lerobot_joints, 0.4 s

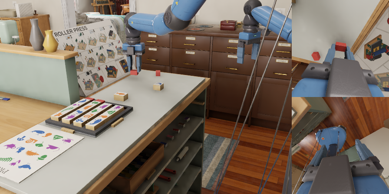R joints 0 -17 130 0 -113 0, 315 -216 105, 0 0 -100, 0 -100 0, 94. L joints -3 37 52 0 -89 129, 645 185 63, 0 0 -100, 81 58 0, 33. Torso joints 793. Base. Camera -480 929 456, 76 -54 -37, -59 -81 -3
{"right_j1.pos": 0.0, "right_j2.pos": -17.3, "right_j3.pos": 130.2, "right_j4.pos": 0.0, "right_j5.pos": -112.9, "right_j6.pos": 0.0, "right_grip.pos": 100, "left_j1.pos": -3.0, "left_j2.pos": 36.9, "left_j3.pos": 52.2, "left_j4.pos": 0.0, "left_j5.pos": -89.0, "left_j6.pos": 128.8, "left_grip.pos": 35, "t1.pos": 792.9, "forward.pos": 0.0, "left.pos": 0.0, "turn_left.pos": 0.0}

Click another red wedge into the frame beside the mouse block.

{"right_j1.pos": 0.0, "right_j2.pos": -17.3, "right_j3.pos": 130.1, "right_j4.pos": 0.0, "right_j5.pos": -112.9, "right_j6.pos": 0.0, "right_grip.pos": 100, "left_j1.pos": 6.3, "left_j2.pos": 22.4, "left_j3.pos": 79.0, "left_j4.pos": 0.1, "left_j5.pos": -101.6, "left_j6.pos": 116.0, "left_grip.pos": 25, "t1.pos": 792.9, "forward.pos": 0.0, "left.pos": 0.1, "turn_left.pos": 0.0}
